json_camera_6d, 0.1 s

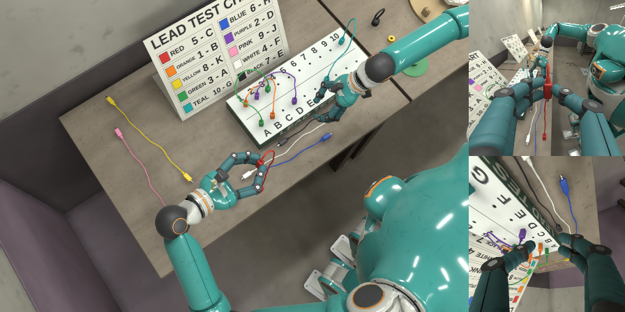R 245 -138 1325, -49 34 81, 13 94 -32, 35, tips 0 -27 145, 12 26 147, -12 26 147. L 50 20 1047, 75 -50 43, 63 74 -25, 9, tips 0 15 145, 12 -11 146, -12 -11 146. Base. Camera 1351, 0 -32 -95
{"right": {"position": [0.245, -0.138, 1.325], "rotation": [0.865, 0.050, 0.500, 0.130, 0.939, -0.319], "gripper": 0.035, "thumb": [0.000, -0.027, 0.145], "index": [0.012, 0.026, 0.147], "middle": [-0.012, 0.026, 0.147]}, "left": {"position": [0.050, 0.020, 1.047], "rotation": [0.194, -0.458, -0.868, 0.627, 0.738, -0.249], "gripper": 0.009, "thumb": [0.000, 0.015, 0.145], "index": [0.012, -0.011, 0.146], "middle": [-0.012, -0.011, 0.146]}, "base": [0.000, 0.000, 0.000]}

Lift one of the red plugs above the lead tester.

{"right": {"position": [0.247, -0.134, 1.328], "rotation": [0.863, 0.008, 0.505, 0.173, 0.935, -0.310], "gripper": 0.035, "thumb": [0.000, -0.026, 0.145], "index": [0.012, 0.026, 0.147], "middle": [-0.012, 0.025, 0.146]}, "left": {"position": [0.071, -0.014, 1.041], "rotation": [0.158, -0.438, -0.885, 0.634, 0.732, -0.249], "gripper": 0.000, "thumb": [0.000, 0.006, 0.142], "index": [0.012, -0.003, 0.143], "middle": [-0.012, -0.005, 0.144]}, "base": [0.000, 0.000, 0.000]}
